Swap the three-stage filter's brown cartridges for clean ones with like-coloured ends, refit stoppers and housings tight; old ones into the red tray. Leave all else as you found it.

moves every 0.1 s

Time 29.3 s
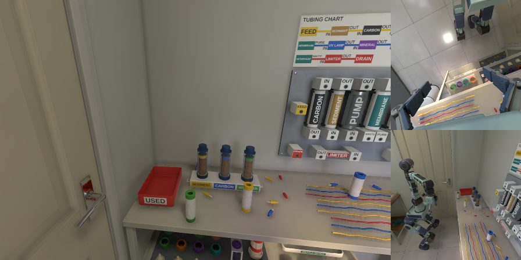C519 R623580305500600500403500526138e553512253 E516519

hold
R500498500
R500495500e500495500
R500490500e500489500
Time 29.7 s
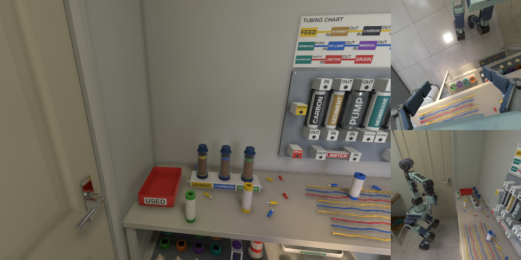C519 R623579305500600500403500526138e553512253 E516519

R500485500e500483500
R500480500e500480500
R500476500e500479500
R500474500e500479500
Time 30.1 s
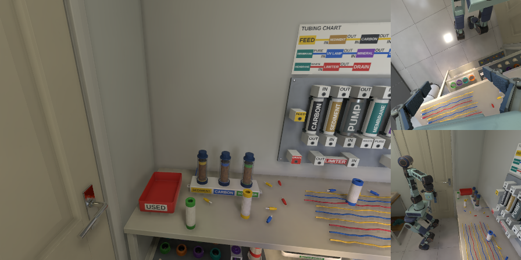C519 R623578305501600500403500526138e553513253 E516519

R500477500e500479500
R500478500e500479500
R500480500e500480500
R500480500e500480500
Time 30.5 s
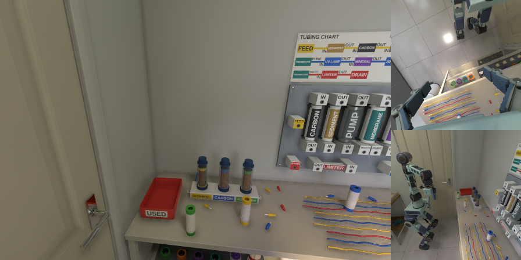C519 R623578305500600500403500526138e553513253 E516519

R500480500e500480500
R500480500e500480500
R500481500e500480500
R500481500e500480500
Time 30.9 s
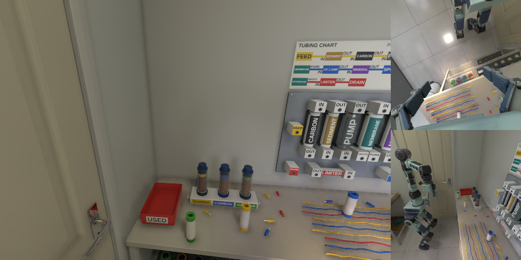C519 R623578305500600500403500526138e553513253 E516519

R500481500e500480500
R500480500e500480500
R500480500e500480500
R500480500e500480500
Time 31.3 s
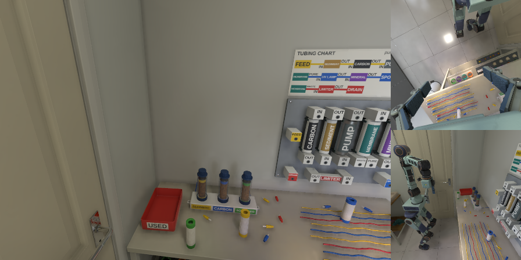C519 R623578305500600500403500526138e553513253 E516519

R500480500e500480500
R500480500e500480500
R500481500e500480500
R500480500e500480500
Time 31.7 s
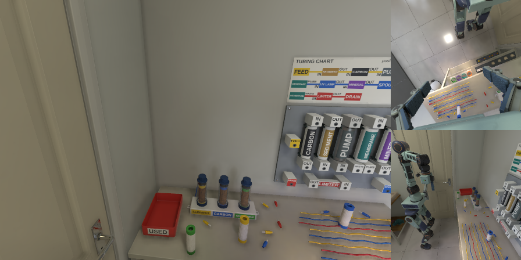C519 R623578305501600500403500526138e553512253 E516519

R500480500e500480500
R500482500e500480500
R500487500e500480500
R500492500e500486500
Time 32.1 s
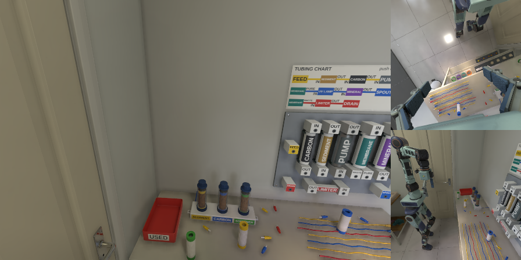C519 R623580305500600500403500526138e553513253 E516519

hold
hold
hold
hold
hold
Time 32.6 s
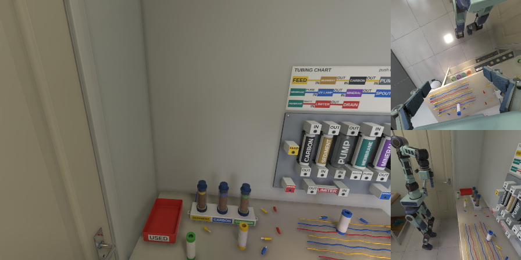C519 R623580305500600500403500526138e553512253 E516519

R500499500 B503499501
B511498504
B522496507
B534493511
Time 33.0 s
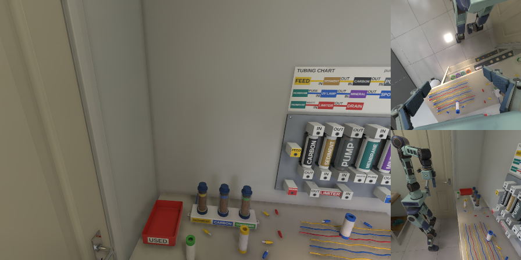C519 R623579305501600501403500526138e553512253 E516519

B545491515
B553490518
B558489519
B562489520
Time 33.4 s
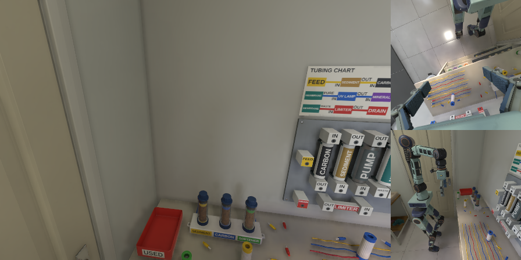C519 R623579305501600500403500526138e551512250 E516519

B564489521
B562489521
B559489520
B552490518
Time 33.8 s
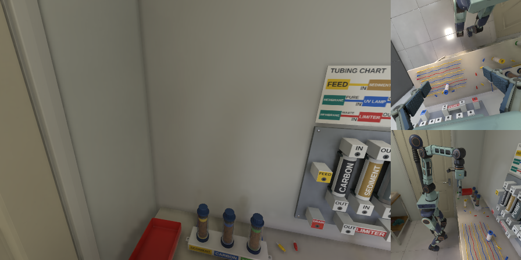C519 R623579305501600500403500526138e553512253 E516519

B544491515
B535493512
B524495508
B512498504
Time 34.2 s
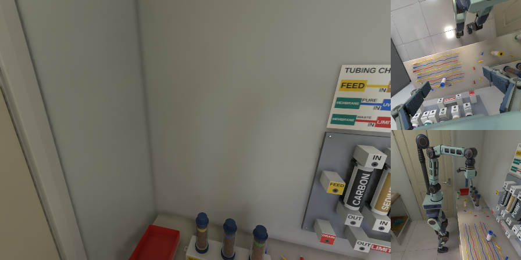C519 R623580305500600500403500526138e552512252 E516519

hold
hold
hold
hold
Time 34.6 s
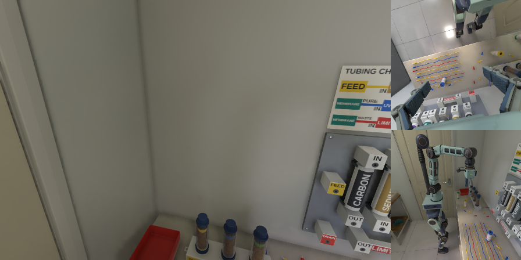C519 R623579305501600500403500526138e553512253 E516519

hold
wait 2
E494510
E478535
E458568
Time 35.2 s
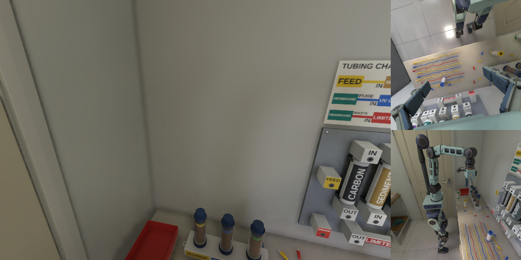C521 R621578309500600500403500523138e552511254 E514522

E440598
E431613
E433608
E448585
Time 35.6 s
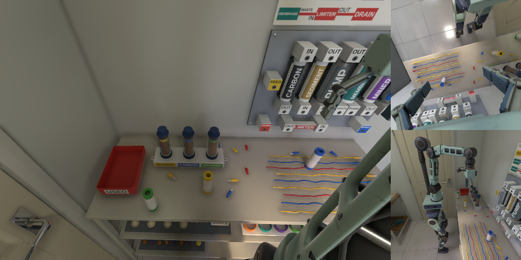C547 R595569340500600500400500497138e543501270 E499547

E469551
hold
hold
hold
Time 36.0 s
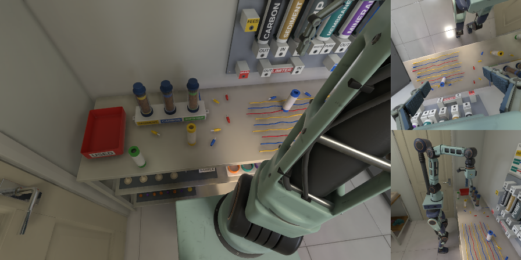C557 R583565351500600501401500487138e538497276 E493557

hold
hold
hold
R485509508500508500460
R469518516500516500460
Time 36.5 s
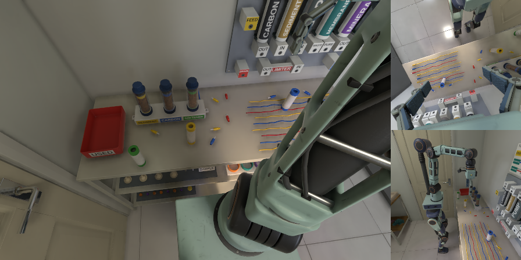C557 R581567353500600501400500492137e538497277 E492557

R462522519500519500460
R464522519500520500460
R465523519500520500460
R465523519500519500464
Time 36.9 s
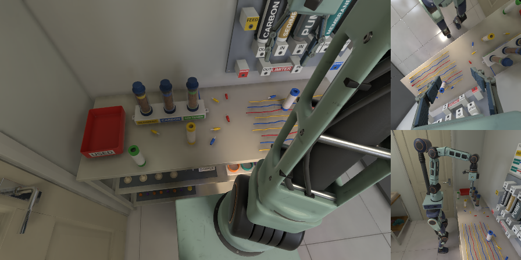C557 R563578362501600500403501525079e536498279 E492557

R465523519500519501500
R465523519501519501500
R465523519501519500500
R465522519501519500500
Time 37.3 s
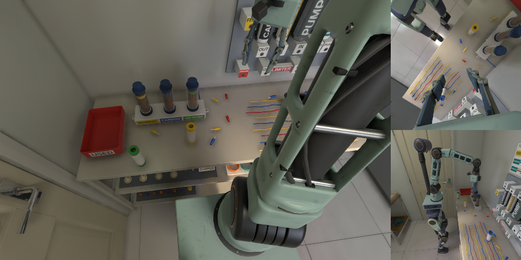C557 R548588371501600500414501551065e535499285 E492557

R464522520500520500500
R465521521500520500500
R464521522501519501500
R464520521501519501500
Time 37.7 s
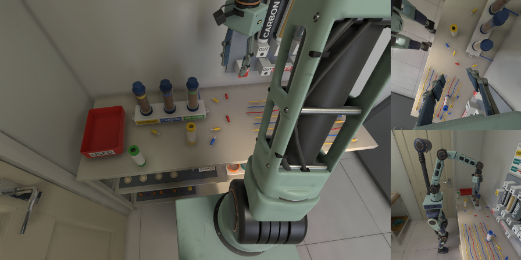C557 R532597380500600500433500574065e532502295 E492557

R464520521501520500500
R464520521501520500500
R465520521500519500500
R465520520500519500500
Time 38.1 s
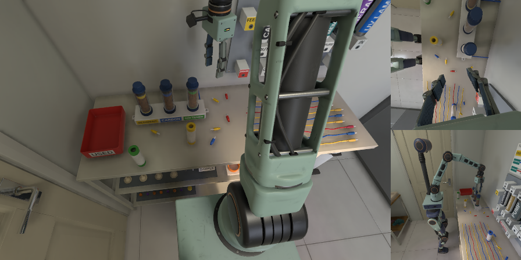C557 R516606389501600499457501590065e527507306 E492557

R464521520501519500500
R465522519501519501500
R466524519501519501500
R470523517501518500500
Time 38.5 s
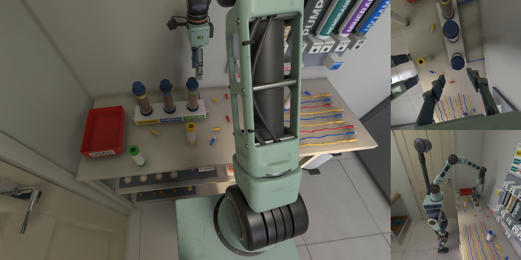C557 R501616397500600499485501599065e519514316 E492557

R481514510501511500500
R494504503
hold
hold
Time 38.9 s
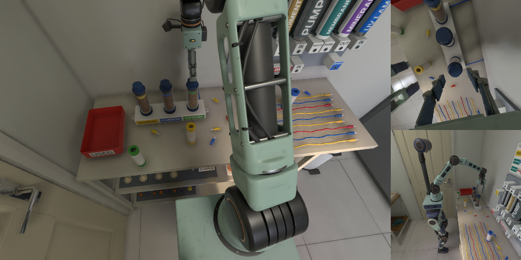C557 R498618399500600500491500600065e516517319 E492557

R501516498
R501531496500500500488
R501528497
R500514500
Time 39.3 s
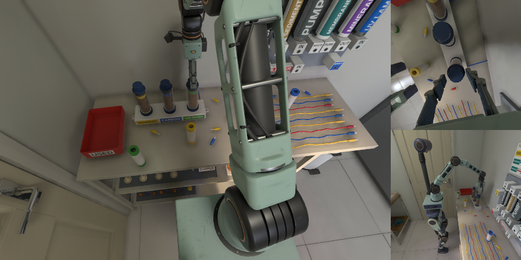C557 R498628398500600500491500600054e515519321 E492557

R500504500
hold
hold
R500500500500500500460
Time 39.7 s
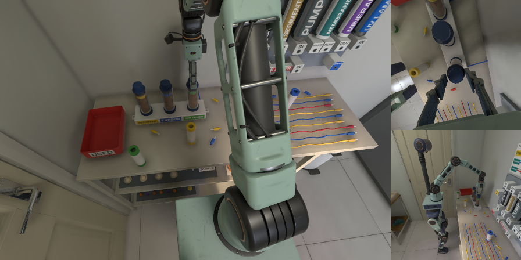C557 R498628398500600500491500600051e515519321 E492557

R500500500500500500460
R500500500500500500460
R500500499500500500490
R500500499500500500490
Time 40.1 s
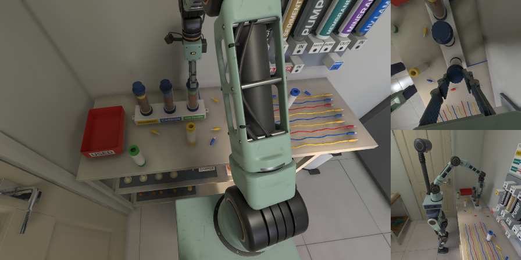C557 R498628398500600500491500600038e515519321 E492557

R500500499500500500490
R500500499500496500500
R500500499500477500500
R500500499500455500500
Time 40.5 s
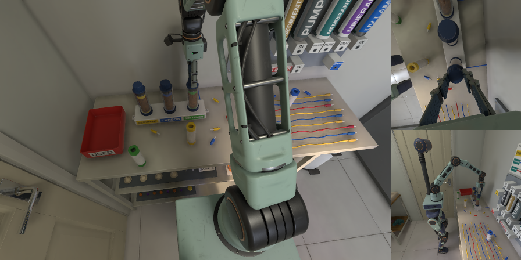C557 R498628398500600501469500595038e516519321 E492557

R500500499500445500500
R501500499499443500500
R501500499499443500500
R501500498499444500500e518502505
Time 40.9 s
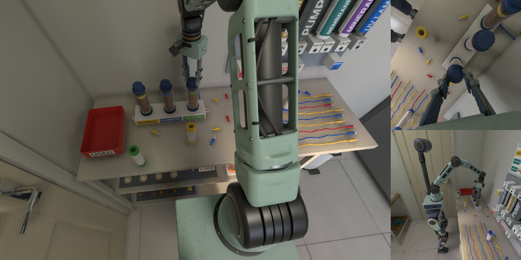C557 R498628398500600501409500541038e522519323 E492557

R501500498499444500500
R501500498499443500500
R501500498499443500500
R502500498499443500500
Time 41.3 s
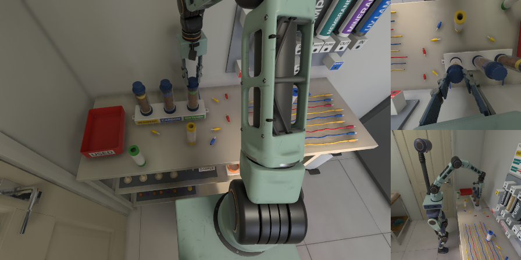C557 R498628398500600501405500469038e529520324 E492557

R502500498499444500500
R502500498499444500500
R502500498499444500500
R502500498499444500500
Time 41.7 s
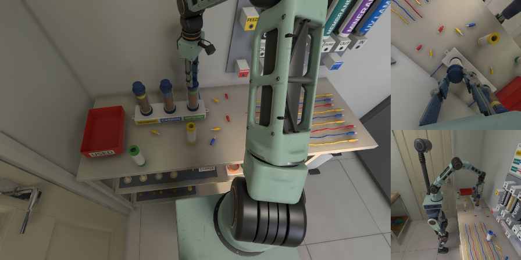C557 R498628398500600501469501405038e535521326 E492557

R502500499499444500500
R502500499499444500500
R503500499499444500500e518509507
R503500499499444500500
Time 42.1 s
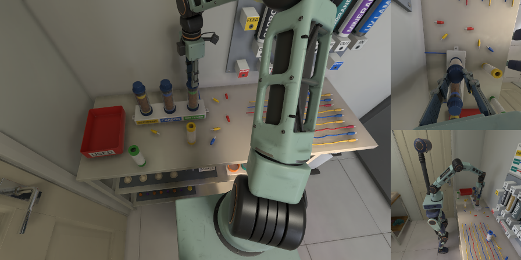C557 R498628398500600501549501413038e541524328 E492557

R502500500499444500500
R502500500500444500500
R502500500500444500500
R502500500500444500500
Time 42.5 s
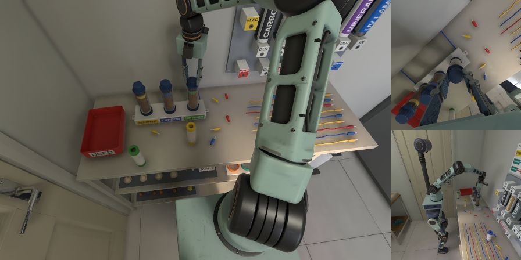C557 R498628398500600500598500479038e547528331 E492557

R502500500500444500500
R501500500500449500500e515513507
R501500500500468500500
R501500500500488500500
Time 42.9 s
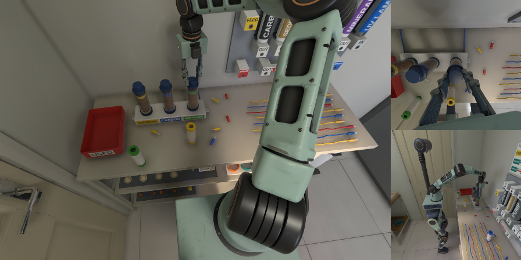C557 R498628398500600500593500538038e553532333 E492557

hold
hold
R501500500500498500511
R501500500500501500500
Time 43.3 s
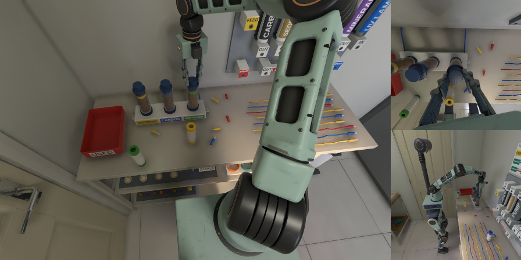C557 R499628398500600500592500539042e553533333 E492557

R500500500500521500500
R499500500500543500500
R499499500500553500500
R500499500500556500500
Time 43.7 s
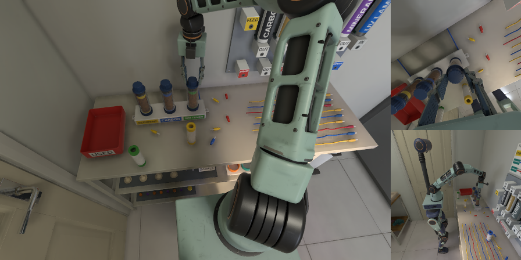C557 R499628398500600500597500478049e549529331 E492557

R500500500500556500500
R499500500500555499500
R500500500500556499500
R500500500500556500500
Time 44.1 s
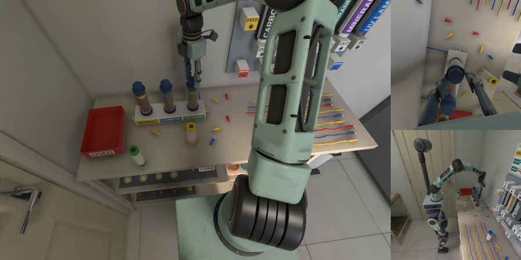C557 R499628398500600501548500412049e542525329 E492557

R500500500500555500500e489495496
R500500500500555500500
R500500500500555500500
R500500500500555500500
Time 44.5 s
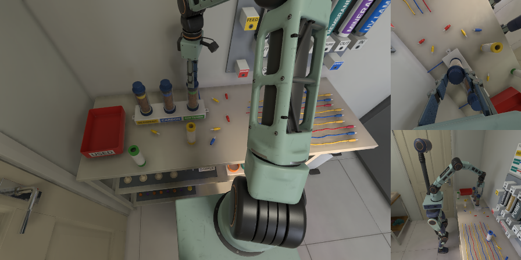C557 R498628398500600500467500405049e537522327 E492557

R500500500500555499500
R500499500500555499500
R499500500500555500500
R500500500500556500500
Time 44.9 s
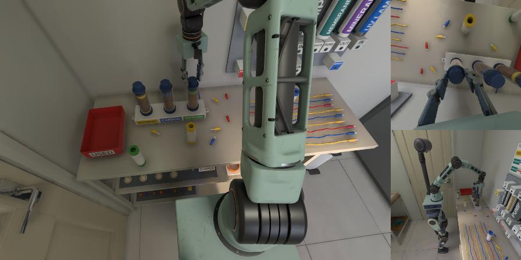C557 R498628398500600500408500461049e530520325 E492557

R500500500500556500500
R500500500500555500500
R500500500500555500500
R500500500500556500500
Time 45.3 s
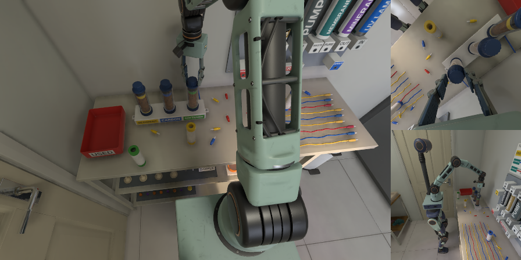C557 R498628398500600500409500542049e523519323 E492557

R500500500500555499500e489499498
R500500500500555499500
R500500500500555500500
R500500500500556500500
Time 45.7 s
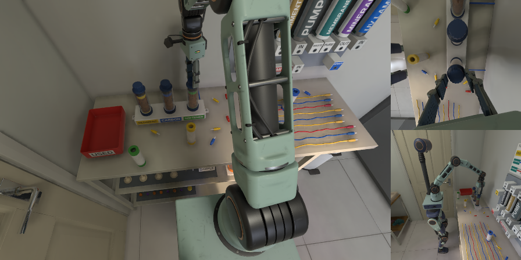C557 R498628398500600500460500592049e518519322 E492557

R500499500500556500500
R500500500500555499500
R500500500500554499500
R500500500501551500460
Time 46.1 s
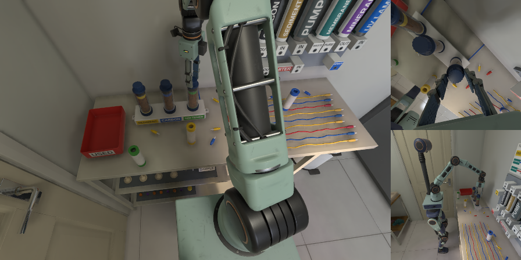C557 R498628398500600500550500587049e512519321 E492557

R500500500501534500460
R500500500500511500460
R500500500500481500460
R500500501500457500500
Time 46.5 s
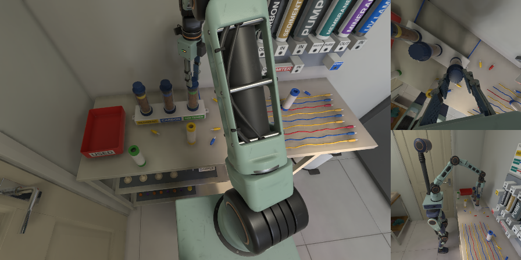C557 R498628398500600500550500587038e510519320 E492557

R500500501500446500500
R500500500500444500500
R500500500500444500500
R500500499500444500500e517500504
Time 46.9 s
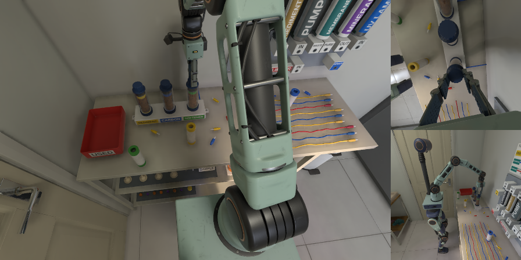C557 R499627398500600501468499595038e516519321 E492557

R500500499499445500500
R500500499499445501500
R500500498499445501500
R500501498499445500500
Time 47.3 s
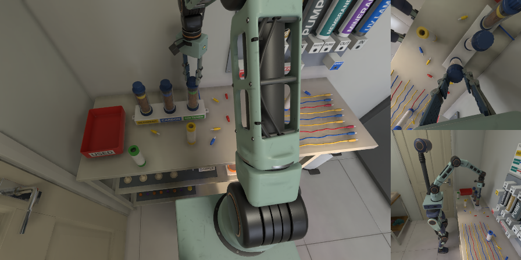C557 R498627398500600501409500541038e523519322 E492557

R501501498499444500500
R501501498499444500500
R501501498499444500500
R502501498499445500500
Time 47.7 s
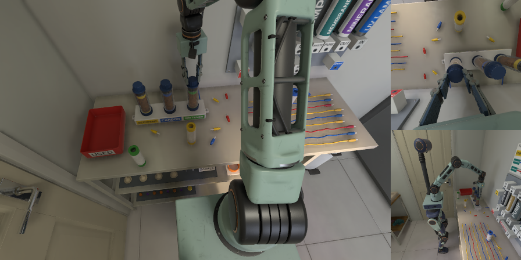C557 R498627398500600501409500459038e528520324 E492557

R502501498499445500500
R502501498499445500500
R502501498499445500500e517506506
R503501498499444500500
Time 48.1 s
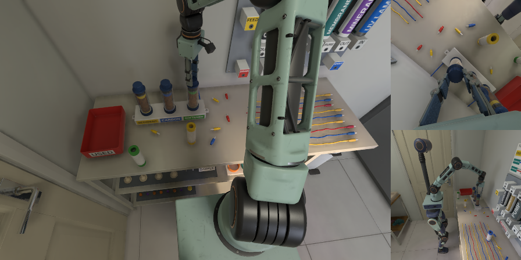C557 R498627398500600501469501405038e535521326 E492557

R503501498499445500500
R503501499499445500500
R503501499499444500500
R503501499499444500500
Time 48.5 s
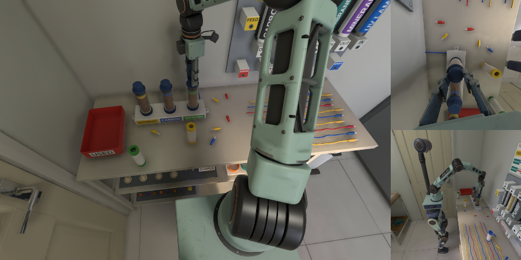C557 R498627398500600501550501414038e541524328 E492557

R503501500500445500500
R503501500500445500500
R502501500500444500500e517512507
R502501501500445500500
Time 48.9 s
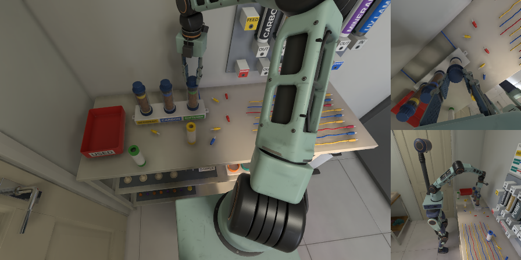C557 R498626398500600501598500479038e547527330 E492557

R502501501500445500500
R501501501500448500500
R501501501500468500500
R501501501500489500500
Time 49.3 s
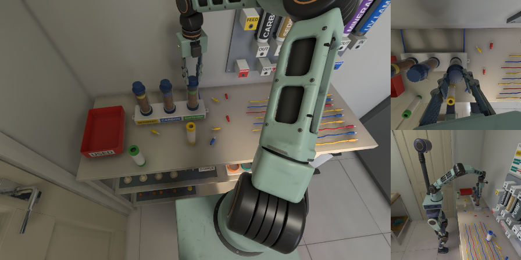C557 R498626398500600501593500538038e552531332 E492557

hold
hold
R500500501500499500512
R500500501500501500500
R501500500500521500500
